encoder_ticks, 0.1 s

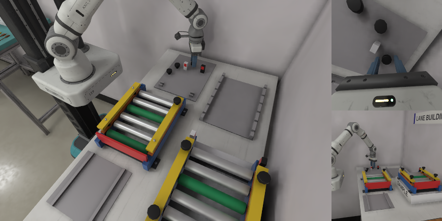R joints -42 42 94 0 43 9, 490 385 894, 0 0 -100, -54 84 0, 41. Torso joints 522. Base. Camera 797 -386 1501, -34 53 -78, 86 51 -3
1572,2530,3123,2046,2542,2153,41,522,0,0,2048

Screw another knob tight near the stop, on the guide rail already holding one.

1572,2534,3123,2046,2538,2152,41,522,0,0,2048
